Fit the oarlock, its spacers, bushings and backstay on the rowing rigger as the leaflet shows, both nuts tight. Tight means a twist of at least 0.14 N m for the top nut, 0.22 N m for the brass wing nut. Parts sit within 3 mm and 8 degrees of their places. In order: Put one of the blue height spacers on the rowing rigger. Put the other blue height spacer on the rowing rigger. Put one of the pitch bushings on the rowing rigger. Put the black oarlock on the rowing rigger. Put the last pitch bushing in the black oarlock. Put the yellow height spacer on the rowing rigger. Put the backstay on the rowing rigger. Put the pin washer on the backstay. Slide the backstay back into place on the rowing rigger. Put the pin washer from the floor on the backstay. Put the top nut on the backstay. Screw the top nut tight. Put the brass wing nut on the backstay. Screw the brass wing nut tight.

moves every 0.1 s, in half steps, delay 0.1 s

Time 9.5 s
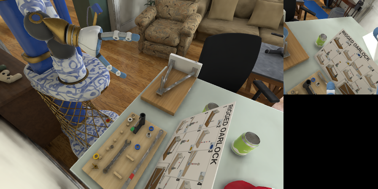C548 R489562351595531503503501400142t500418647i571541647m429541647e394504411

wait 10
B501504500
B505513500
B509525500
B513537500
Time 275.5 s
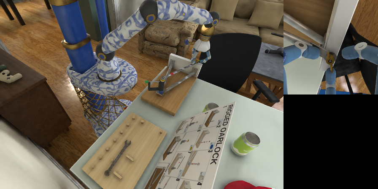C548 R589630437500600500560500580039t500472633i524514633m477513633e510557424

R500498500502400500500
R500500500502400500500
R500500498500400500500e505510476
R498498500500398500500
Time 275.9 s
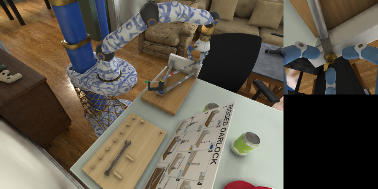C548 R589630437500600500487500599039t500472633i524514633m477513633e510558420

R500500500502398500500t500505500i496498500m504498500
R500500500502400500500t500510500i491495500m509495500
R500500500502416498500t500512500i490494500m511494500
R500500500500456498500t500510500i490494500m511494500
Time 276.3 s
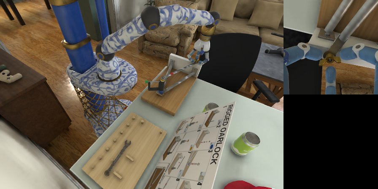C548 R589630437500600500429500570027t500479633i519511633m481511633e511560417

R500498500500488500500t500508500i496497500m505497500
Rt500497499i499500499m501499499
R498500502500500500500t500497498i498499497m502499497
R498500502t500499497i495498496m505497495
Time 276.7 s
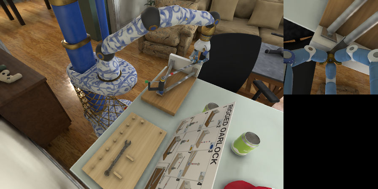C548 R589630437500600500421500561016t500483632i514508632m488507633e511560416

R500498500500504500500t500500499i497499498m503498498
R500498500500536500500t500502499i495498498m503498498
R500498500498576500500t500503499m503498499
R500500500498596500500t500502499
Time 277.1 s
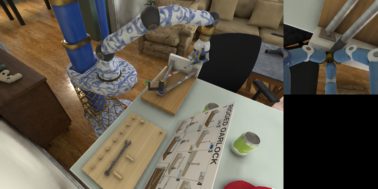C548 R589630437500600500434500575014t500483631i514506632m489506631e511560416

R500500500500600500500m504497498
R500500500500602500500t500501499i494499497m505497497
R500500500498602502500t500502500
R500500498498600502500t500502499i493499496m506496496
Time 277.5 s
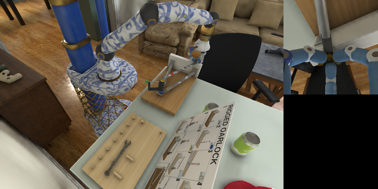C548 R589630438500600500515500599012t500485630i513505632m489506631e510557422

R500500498500600500500
R500500498500602500500
R500500498498602502500
R498500498498600502500
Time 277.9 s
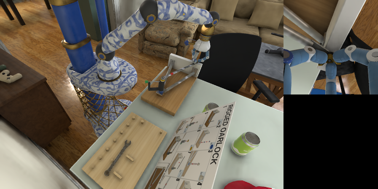C548 R589630438500600500580500560011t500485630i513506632m489507632e510556426

R498500498500600500500
R498500498500600500500e496496509
R498500498498602500500
R496500499498602500500t500501500i494498496
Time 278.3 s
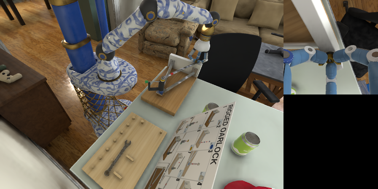C548 R589630438500600500600500497011t500485630i513506632m489507631e509555428

R496500499500600500500
R496500499500600500500i493498496
R496500501500602502500
R496500501500602500500
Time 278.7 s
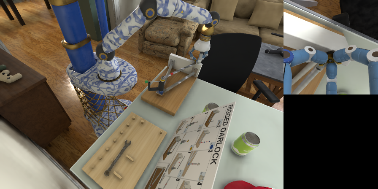C548 R589630437500600500561500421011t500486630i513506632m490508631e509555433

R496500501498600500500
R496500501498600500500
R497500503500602500500
R497500503500602500500i492499495
